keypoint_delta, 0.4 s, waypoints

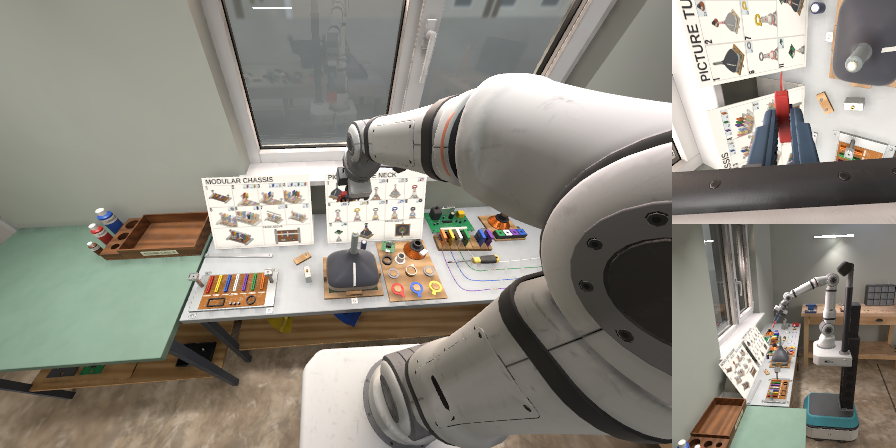R 37 381 486, -10 88 47, 13 48 -87, 11. Base. Camera 771, 0 72 69, 100 0 0

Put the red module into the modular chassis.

R364524477453503474467493500 B500500500
